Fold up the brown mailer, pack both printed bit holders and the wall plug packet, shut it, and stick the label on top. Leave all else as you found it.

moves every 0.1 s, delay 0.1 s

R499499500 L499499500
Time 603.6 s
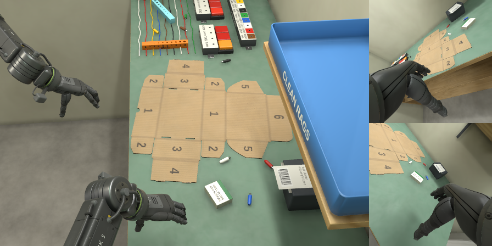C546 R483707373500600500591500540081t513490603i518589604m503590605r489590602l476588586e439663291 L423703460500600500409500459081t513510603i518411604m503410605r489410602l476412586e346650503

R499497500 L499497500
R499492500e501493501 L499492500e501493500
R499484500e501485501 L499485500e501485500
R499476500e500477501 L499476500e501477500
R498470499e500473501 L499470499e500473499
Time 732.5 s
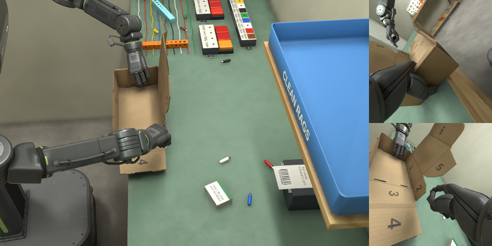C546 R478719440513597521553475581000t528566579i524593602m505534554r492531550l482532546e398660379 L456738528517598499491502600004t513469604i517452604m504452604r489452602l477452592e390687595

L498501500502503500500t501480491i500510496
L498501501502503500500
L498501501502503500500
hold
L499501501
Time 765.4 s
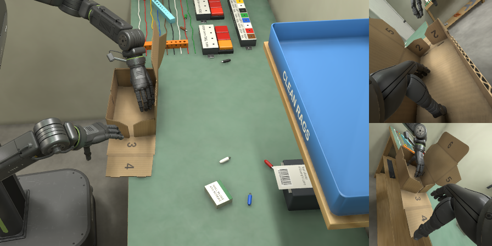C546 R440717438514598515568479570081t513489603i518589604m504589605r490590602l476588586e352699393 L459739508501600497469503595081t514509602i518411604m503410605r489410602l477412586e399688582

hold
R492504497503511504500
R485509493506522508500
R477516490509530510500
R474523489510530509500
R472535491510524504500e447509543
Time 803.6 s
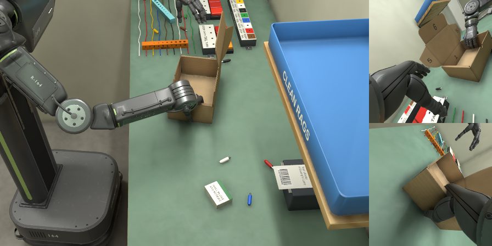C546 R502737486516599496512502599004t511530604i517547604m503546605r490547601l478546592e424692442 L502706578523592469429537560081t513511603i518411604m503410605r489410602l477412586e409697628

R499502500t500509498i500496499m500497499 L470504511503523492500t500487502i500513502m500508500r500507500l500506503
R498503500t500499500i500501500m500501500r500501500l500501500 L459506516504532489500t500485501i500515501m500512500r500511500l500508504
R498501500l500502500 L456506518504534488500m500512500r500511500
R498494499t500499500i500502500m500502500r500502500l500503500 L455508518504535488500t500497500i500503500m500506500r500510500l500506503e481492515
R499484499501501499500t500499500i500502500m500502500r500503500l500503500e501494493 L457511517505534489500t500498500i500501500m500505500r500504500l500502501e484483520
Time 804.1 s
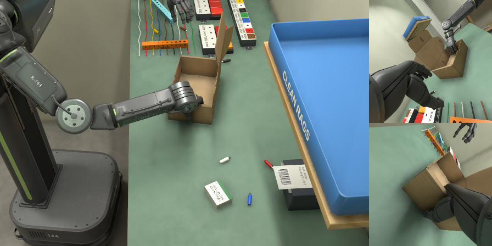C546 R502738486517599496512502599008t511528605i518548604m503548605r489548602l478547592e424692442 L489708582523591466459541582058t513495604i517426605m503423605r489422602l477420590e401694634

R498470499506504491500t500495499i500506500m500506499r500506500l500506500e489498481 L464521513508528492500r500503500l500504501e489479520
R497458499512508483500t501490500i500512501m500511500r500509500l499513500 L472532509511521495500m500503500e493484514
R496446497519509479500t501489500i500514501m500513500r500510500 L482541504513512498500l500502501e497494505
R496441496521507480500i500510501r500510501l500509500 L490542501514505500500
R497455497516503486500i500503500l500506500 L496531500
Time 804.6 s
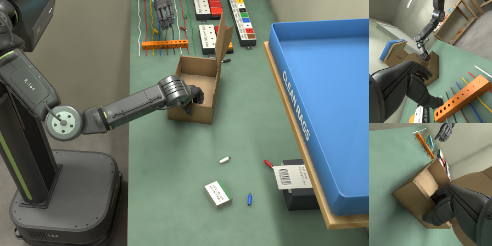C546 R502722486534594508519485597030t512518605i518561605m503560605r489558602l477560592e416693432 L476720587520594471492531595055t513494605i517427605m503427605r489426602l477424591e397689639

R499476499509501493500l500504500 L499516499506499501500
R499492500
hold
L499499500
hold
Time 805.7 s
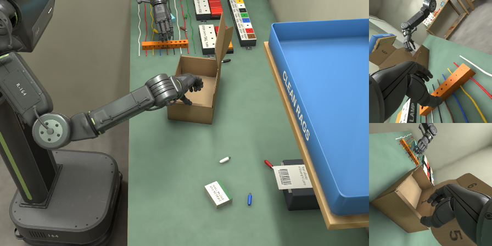C546 R502714486542589518519473594035t512516605i518563605m503563605r489563603l477565592e413693430 L476731587519596478492524597046t513491605i517431605m503432605r489431602l477430592e397692637

L499519500t500496500i500505500m500505500r500505500
L499514499t500496500i500505500m500505500r500505500l500504500
Lt500496500i500505500m500505500r500505500l500505500
Lt500496500i500505500m500505500r500506500
Lt500496500i500505500m500505500r500506500l500504500
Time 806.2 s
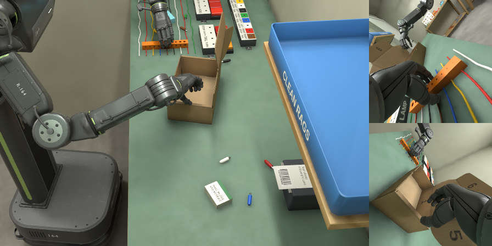C546 R502713486542589518519473594035t512516605i518563605m503563605r489563603l477565592e413693430 L476737587519596478492524597033t512485605i517439605m503440605r489438602l477437592e397694635

Lt500495500i500506500m500505500r500506500l499504500
L499499500t500495500i500506500m500505500r500506500l499505500
Lt500495500i500506500m500505500r500506500l500505500
Lt500500499i500506500m500506500r500501499l500505500
Lt500495499i500502499m500501499r500502499l500507500
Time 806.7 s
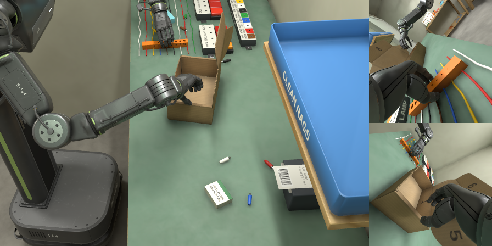C546 R502714486542589518519473594035t512516605i518563605m503563605r489563603l477565592e413693430 L476737587519596478492524597023t512482605i517446606m503446606r489446603l477444592e397694635

Lt501488497i500504498m500501498r500502499
Lt501481496i500505498m500501499
Li500507498m500503499
Li500508498m500504499r501503499
Li500509497
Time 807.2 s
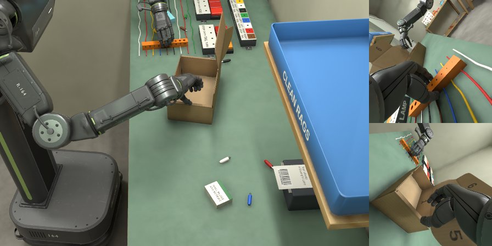C546 R502714486542589518519473594035t512516605i518563605m503563605r489563603l477565592e413693430 L476737587519596478492524597021t513479604i518446606m503446605r489446602l477450592e397694635

hold
R498499499502502501500 L499497500
R492497493510510504500 L499485499500503500500
R485494486519519508500 L499470499499505500500
R479491480525526511500 L499455499496507499500e510479514
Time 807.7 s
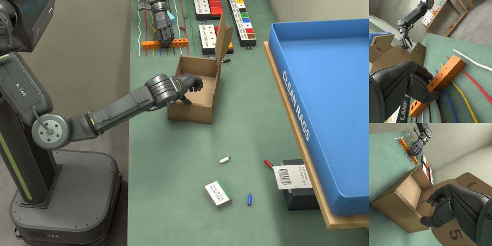C546 R501713485540589520525468591035t512516605i518563605m503563605r489563603l477565592e409695428 L476735587519596478493524597020t513480605i518447605m503446605r490446602l477450592e398693636

R476491478528528512500 L500447498492505499500e509477515
R476491478529529513500 L503448488489498498500
R477492480528528512500 L508454475489490498500
R484494486520520509500 L514470458491480498500
L519484445494473498500
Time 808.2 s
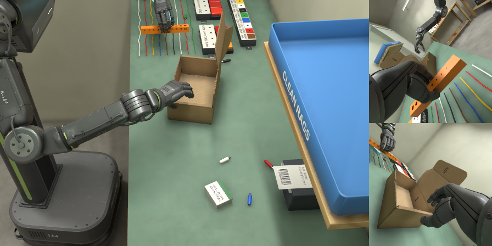C546 R492709477536584540565447554035t512516605i518563605m503563605r489563603l477565592e392699422 L478715582522592467492535593020t513480605i518447605m503446605r490446602l477450592e400687640

R497499497 L521494436495469497500
L522497432496467497500e514529470
L521497431496467496500e515543451
L522496431496467496500e514556429
L523496431496466495500
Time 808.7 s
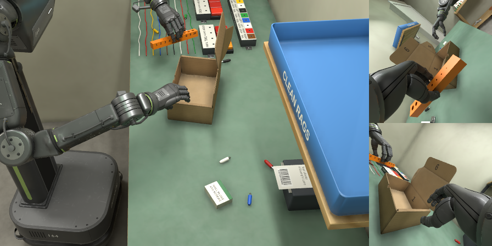C546 R491709475536583542569446548035t512516605i518563605m503563605r489563603l477565592e390699422 L489713556537590476453540579020t513480605i518447605m503446605r490446602l477450592e406701625

L523497431497465496500
L523497431497465497500e509537392
L523497431497465497500e515518401
L523497431498466497500e523501412
L521497435498468497500e524491420
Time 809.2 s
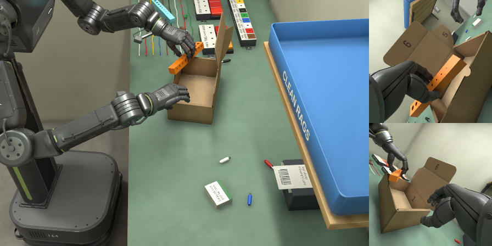C546 R491709475536583542569446548035t512516605i518563605m503563605r489563603l477565592e390699422 L501712527548587494423545545020t513480605i518447605m503446605r490446602l477450592e412715584

L514497454499477497500e517490442
L506497475t499484496
hold
hold
hold
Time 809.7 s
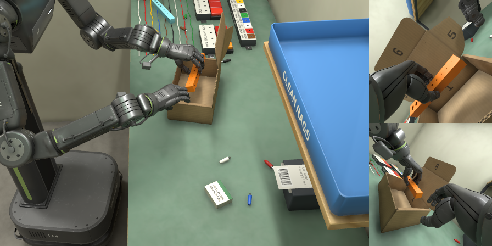C546 R490709475536583543569446548035t512516605i518563605m503563605r489563603l477565592e390699422 L506712513551586506416548524021t513480605i518447605m503446605r490446602l477450592e417713569

hold
hold
L506515499501499506500e512493502
L513531499502498512500e519489499
L518544499503497517500e525484495
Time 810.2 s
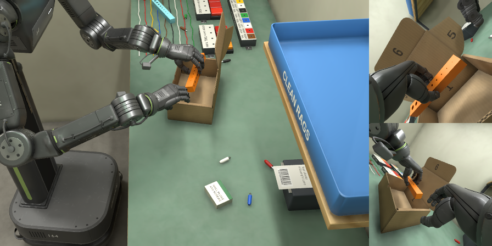C546 R490709475536583543569446548035t512516605i518563605m503563605r489563603l477565592e390699422 L507714512548588506414545524021t513480605i518447605m503446605r490446602l477450592e420711569

L519546498504497518500e526482493
L514539498503498514500e522484494
L508531499502499509500e517488499
L503524501500499505500e511492503
L500520502e506496504
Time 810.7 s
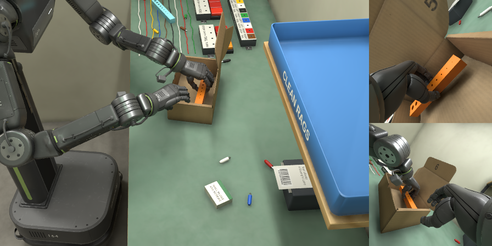C546 R491709475536583543569446548035t512516605i518563605m503563605r489563603l477565592e390699422 L513732512528595512406525523021t513480605i518447605m503446605r490446602l477450592e428706568

L500513502
hold
hold
hold
Lt499488497i499506498m501503499r500502499
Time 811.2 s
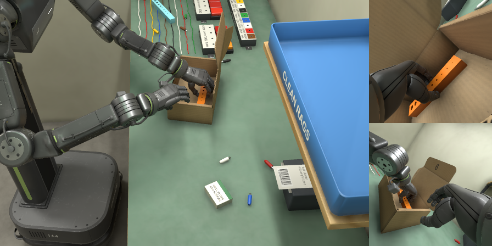C546 R490709475536583543569446548035t512516605i518563605m503563605r489563603l477565592e390699422 L513736512527596511405524522021t513480605i518447605m503446605r490446602l477450592e428705569

L499498501t500496499i500502499m500501499r500501500
L499497501t500501500i500499500m500499500r500499500l500499500
L499495501t500501500l500498500
L499488501t500501500i500498500m500498500r500498500l500497500
L499479502500501498500t500502500i500497500m500497500r500497500l500497500
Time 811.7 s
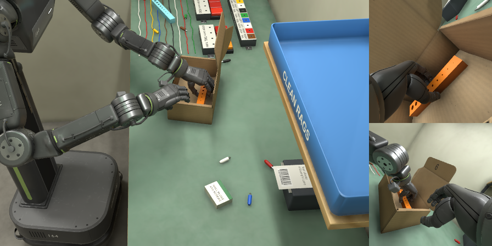C546 R491709475536583543569446548035t512516605i518563605m503563605r489563603l477565592e390699422 L513735512527596511405524522024t513482605i518445605m503445605r490445602l477448592e428705569

L499465508498502490500t500505500i500493500m500493500r500493500l500493500
L499454517496503482500t500504500i500493500m500493500r500493500l500488500
L500449527495504475500t500501500l500490500
L501451531495504474500l500493500
L501466525496503480500
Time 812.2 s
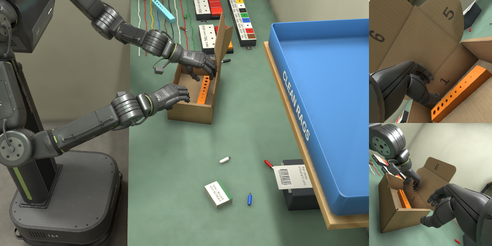C546 R490709475536583543569446548035t512516605i518563605m503563605r489563603l477565592e390699422 L514717519550586506415547524035t513485605i518438605m503437605r490437602l477436592e426708580

L500482514
L499494505499501496500
hold
hold
L493499524498497502500t500502500i500498500m500498500r500498500l500498500e495502517
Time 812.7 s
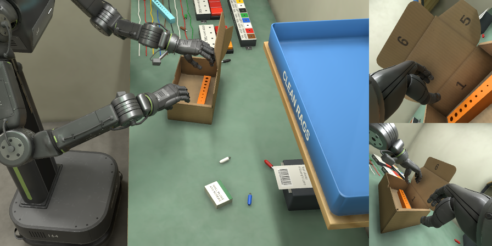C546 R491709475536583543569446548035t512516605i518563605m503563605r489563603l477565592e390699422 L514712522558581503421556525035t513485605i518437605m503437605r490437602l477435592e424709584

L486499547496493503500t500507500i500492500m500492500r500492500l500493500e486504533
L481498566494490504500t500510500i500490500m500490500r500490500l501492500e478505545
L479498571494489504500e475504547
L479498572494489505500
L479498571494489505500l500498500
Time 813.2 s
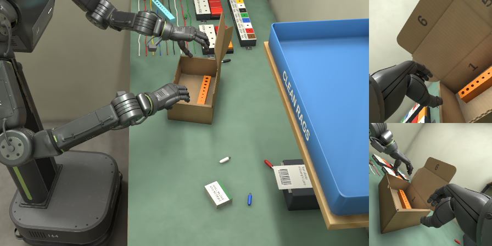C546 R490709475536583543569446548035t512516605i518563605m503563605r489563603l477565592e390699422 L507712546553585504416553511054t513494605i518428605m503427605r490427602l478427592e415710601

L479498571494489505500r500499500
L478498571494489505500
R499499501 L478498571495489505500e468486547
L478498571495490505500e468481548
L479498571494490505500e467477547
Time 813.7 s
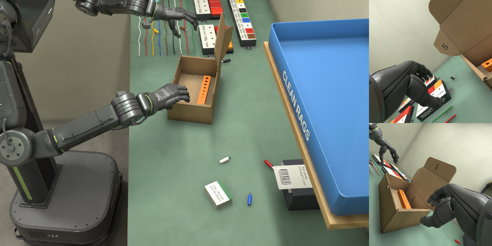C546 R490709475536583543569446548035t512516605i518563605m503563605r489563603l477565592e391699422 L497712575547588503412547493055t513495605i518427605m503427605r490426602l477425592e401706620

L479498571494489505500e465475544
L479498571494489505500
L478498571495489505500
L478498571495489505500
L478498571494489504500
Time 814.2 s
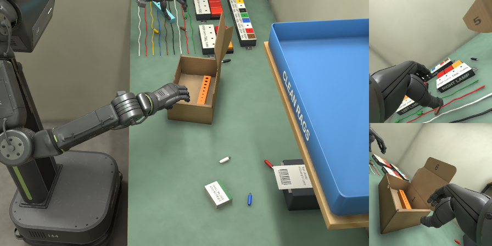C546 R490709475536583543569446548035t512516605i518563605m503563605r489563603l477565592e391699422 L487711605540592501411539475055t513495605i518427605m503427605r490426602l477425592e385694637

L479498571494489504500
L479498571494489505500
L479498571495489505500
L479500569495489506500
L482511561494491508500e481484507
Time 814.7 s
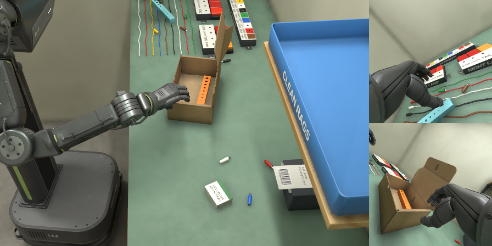C546 R490709475536583542569446548035t512516605i518563605m503563605r489563603l477565592e391699422 L478711634533594498414530459055t513495605i518427605m503427605r490426602l477425592e370685643

L486524549493493510500e492484508
L492538532493497513500e505487508
L496544516493499514500e513490507
L499534506496501510500e513494505
hold
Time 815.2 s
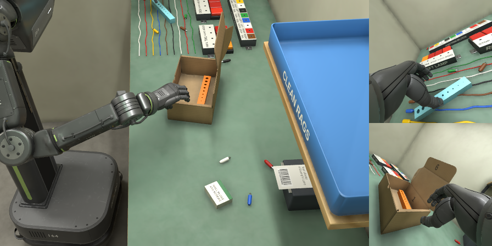C546 R491709476536583542569446548035t512516605i518563605m503563605r489563603l477565592e391699422 L474725647517598489412510453055t513495605i518427605m503427605r490426602l477425592e371679646

hold
hold
hold
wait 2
L499499499
L499499498
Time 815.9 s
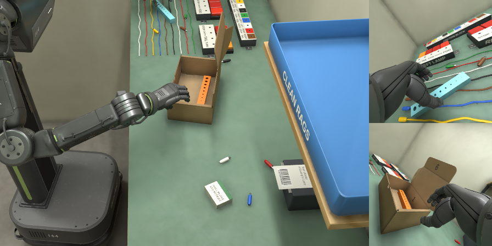C546 R491709476536583542569446548035t512516605i518563605m503563605r489563603l477565592e391699422 L474727648516598489412509453055t513495605i518427605m503427605r490426602l477425592e371679646

hold
hold
hold
L499506500t500498500i500503500m500503500r500503500l500502500
L498513500500499500500t500496500i500505500m500505500r500505500l500504500
L497519500i500505500
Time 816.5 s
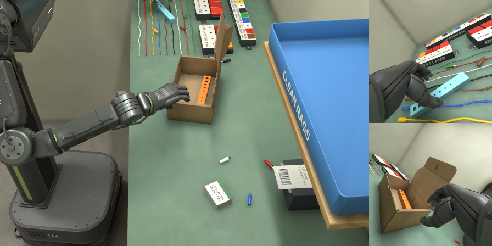C546 R491709476536583542569446548035t512516605i518563605m503563605r489563603l477565592e391699422 L474728647516598489412509453053t513494605i518429605m503428605r490428602l478427592e371680646

L497521500t500496500i500505500m500505500r500505500l499504500
L497521500t500497500i500505500m500505500r500505500l499504500
L498519500t500496500i500505500m500505500r500505500l500504500
L499513500t500496500i500505500m500505500r500505500l500504500
L499507499t500496500i500505500m500505500r500505500l500504500
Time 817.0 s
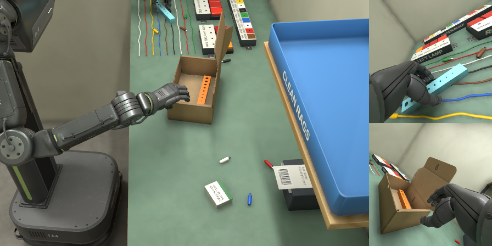C546 R491709476536583542569446548035t512516605i518563605m503563605r489563603l477565592e391699422 L473737647516598489413509452040t513489605i518436605m503436605r490435602l477433592e371684644

Lt500496500i500505500m500505500r500505500l500504500
Lt500495500i500505500m500505500r500505500l500504500
Lt500495500i500505500m500505500r500505500l500504500
Lt499495500i500505500m500505500r500505500l500505500
Lt499494500i500505500m500505500r500505500l500505500
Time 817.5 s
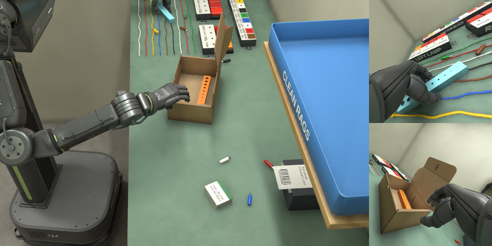C546 R491709476536583542569446548035t512516605i518563605m503563605r489563603l477565592e391699422 L473738647516598489413509452026t513482605i518444605m503444605r490443602l477439592e371684644

Lt500494500i500505500m500505500r500505500l500505500
Lt500497500i500501500m500501500r500506500l500506500
Lt501491498i499503499m500501499r500501500l500506500
Lt501485496i499506498m500502499r500502499l500505500
Lt501482494i499508497m500503498r500503499
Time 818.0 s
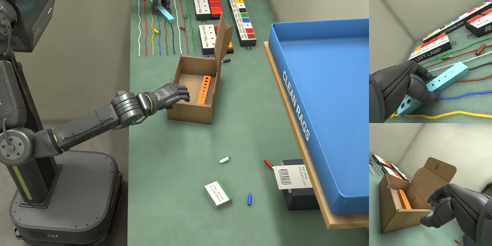C546 R491709475536583542569446548035t512516605i518563605m503563605r489563603l477565592e391699422 L473738647516598489413509452021t513480605i518446606m503446605r490447603l477447592e371684644

Lt500484495m500504498r500503499
Lt500483495i500511497m501506498
hold
Lt499483495
hold
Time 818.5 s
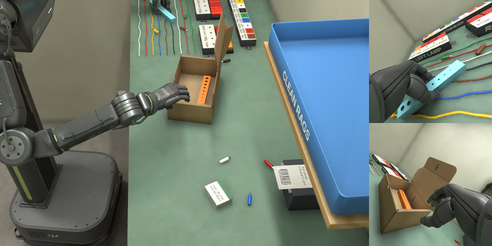C546 R491709476536583542569446548035t512516605i518563605m503563605r489563603l477565592e391699422 L473738647516598489413509452020t514479605i518446606m504447605r489448602l477449592e371684644

hold
L500483500500502500500
L500466500500504499500
L500450500502504496500
L500445496503503492500t498483495m500504499e489486506
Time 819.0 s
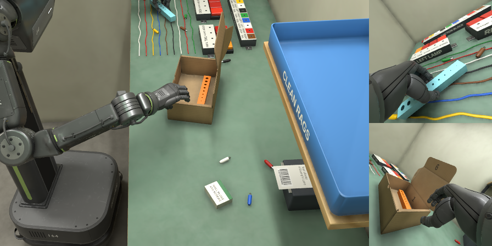C546 R491709476536583542569446548035t512516605i518563605m503563605r489563603l477565592e391699422 L474732648516598489411510454020t514479605i518447606m504447605r489448602l477449592e370680646

L501448482504503490500
L504456465504504490500
L507471447503507492500
L511485435501509495500
L512495429500510497500
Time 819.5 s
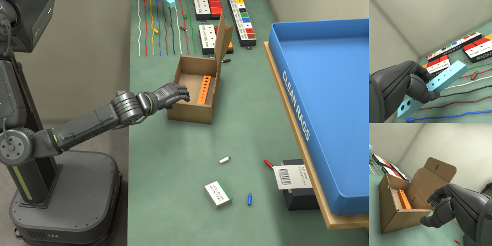C546 R490709475536583542569446548035t512516605i518563605m503563605r489563603l477565592e391699422 L476713636528596493411523461020t514479605i518447606m504447605r489448602l477449592e370681645

L512498427500510498500
L511499427500510498500t497483495i500509497l501502499
L511499427499510498500
L512499427499511498500
L512499426499511498500i499509497l501500500
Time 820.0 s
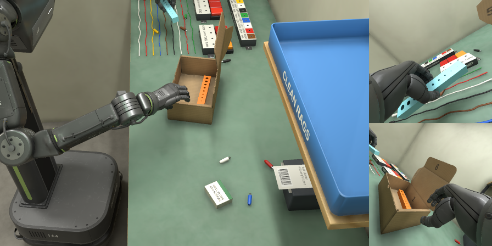C546 R491709475536583542569446548035t512516605i518563605m503563605r489563603l477565592e391699422 L482713605530595489407526474020t513480605i518447605m504447605r489448602l477449592e385688642

L512499426500511498500
L512499425500511498500
L512499425499511498500
L512499425499511498500
L512499426499511498500
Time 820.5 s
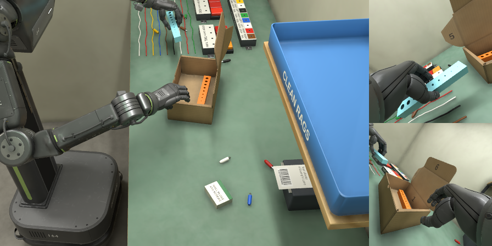C546 R491709475536583542569446548035t512516605i518563605m503563605r489563603l477565592e391699422 L489712574530594485405529489020t512480605i518447605m504447605r489448602l477448592e402702626

L512499426500511498500e536517451
L512499426500511498500e535513451
L512500426500511498500e533509450
L512500426500511498500
L512500426500511498500
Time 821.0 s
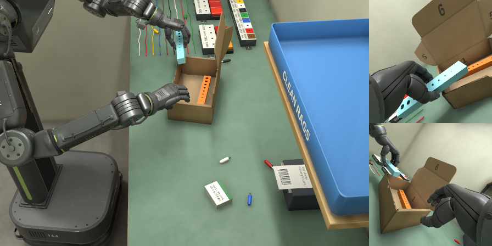C546 R491709475536583542569446548035t512516605i518563605m503563605r489563603l477565592e391699422 L495712543530593480405531503020t512480605i518447605m504447605r489448602l477448592e417708605

L511499426500511498500
L511499430499510498500
L507499451499507498500l499501500
L503499474
hold
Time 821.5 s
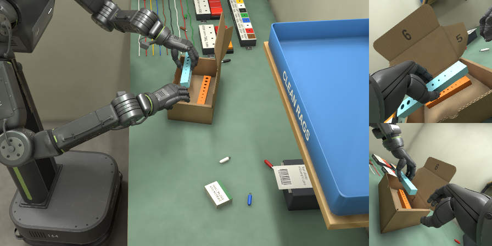C546 R491709475536583543569446548035t512516605i518563605m503563605r489563603l477565592e390699422 L501712515530593476407534516020t512480605i518447605m504447605r489448602l477448592e425708587

L499500500500501500500
hold
Ll501502499
L499502500500500501500
L500516501501501506500
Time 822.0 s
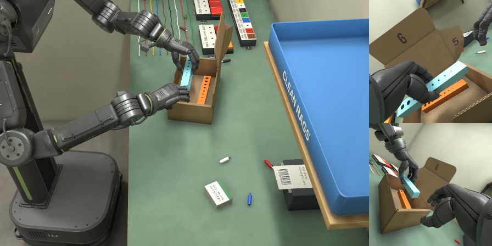C546 R491709475536583542569446548035t512516605i518563605m503563605r489563603l477565592e390699422 L501712514530592476407534517020t512480605i517447605m504447605r489448602l477448592e425707587

L500532501503503513500l501500500e505496499
L501544501505504517500e507495497
L501546501505503518500e508495494
L501540501504502514500e505497494
L500531500502501509500e505496498
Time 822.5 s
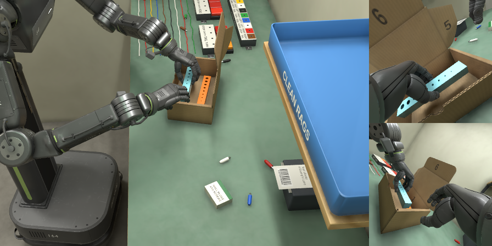C546 R491709475536583542569446548035t512516605i518563605m503563605r489563603l477565592e390699422 L501727514510597480403514521020t512480605i517447605m504447605r489448602l477448592e427706585

L499524501e505495504
L499519501e504497505
L499512501e502499503
L499506501
Lt499483495l499501500
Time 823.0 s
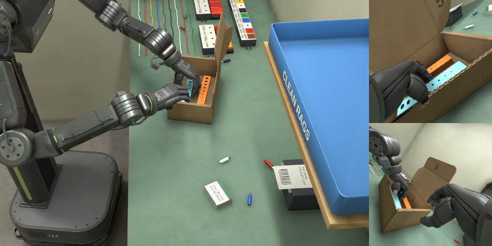C546 R491709475536583542569446548035t512516605i518563605m503563605r489563603l477565592e390699422 L501737514505598481403509522020t512480605i517447605m504447605r489448602l477448592e428705587

hold
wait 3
L499499502
L499499503
hold
hold
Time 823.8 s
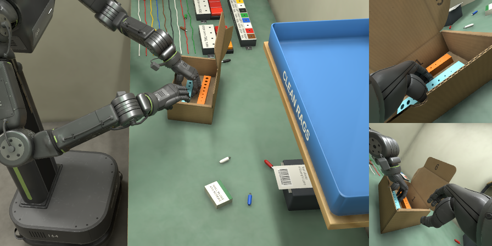C546 R491709475536583543569446548035t512516605i518563605m503563605r489563603l477565592e390699422 L500737514505598481403509522020t512480605i517447605m504447605r489448602l476448592e428705587

Ll501502500
hold
R500499497499501500500t500498500i500503500m500502500r500503500l500502500 Lt499487497i500506498l501501500
R508499480495503499500t500492500i500508500m500508500r500508500l500508500 L499498501t500496499i500502499m500501499r500501500l500500499
R518499459490506499500t500487500i500513500m500513500r500513500l500510500 L499497501t500501500i500499500m500499500r500499500l499499500
R525500443486508499500t500483500i500517500m500517500r500516500l500512498 L499496500t500501500i500499500m500498500r500498500l499498500
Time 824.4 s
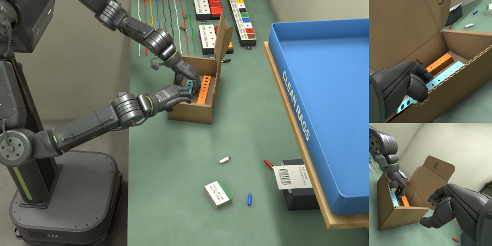C546 R493709469538585537570447549048t512509605i518570605m503570605r489570603l477572592e391698420 L500737515505598481403509522022t513481605i518446605m504447605r489448602l477448592e428705587

R528500437485509499500t500484499i500515500m500516500r500516499l500511496 L500495500t500501500i500498500m500498500r500497500l500497500
R528500436484510499500l500509496 L499489500t500502500i500497500m500497500r500497500l500497500
R528499437484510499500i500505500 L499480502500500498500t500505500i500493500m500493500r500493500l500493500
R527499437484510499500r500502500 L499465509498499491500i500493500m500492500r500492500l500490500
R528499436484510499500 L499454517495497482500t500501500
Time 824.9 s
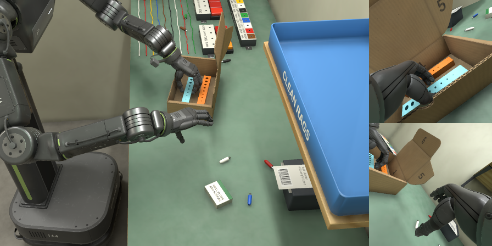C546 R506710441542590513576457549080t512494604i518586605m503586605r489586602l477583588e398691417 L501731515508598481403512522033t512485605i518440605m504440605r489440602l476440592e429705588

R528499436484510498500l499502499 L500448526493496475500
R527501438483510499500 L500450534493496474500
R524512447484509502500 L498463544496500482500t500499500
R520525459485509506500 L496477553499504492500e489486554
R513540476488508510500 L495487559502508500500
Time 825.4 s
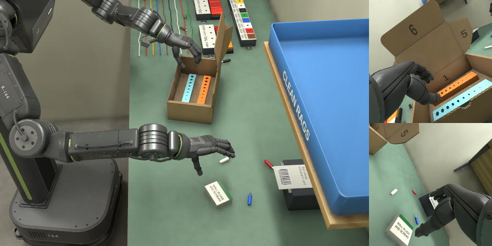C546 R518714416541590487582469547080t512493604i518586605m503586605r489586602l477584588e409685419 L501713529535590475410540518035t513484605i518438605m504437605r489437602l477435592e422705604

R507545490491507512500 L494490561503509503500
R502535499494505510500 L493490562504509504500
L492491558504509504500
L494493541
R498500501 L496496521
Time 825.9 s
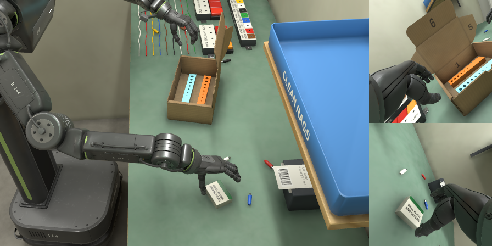C546 R520726413530593477588483544080t512493604i518586605m503586605r489586602l477584588e414686423 L498709554528593475412535531034t513484605i518438605m504437605r489437602l477435592e417692628

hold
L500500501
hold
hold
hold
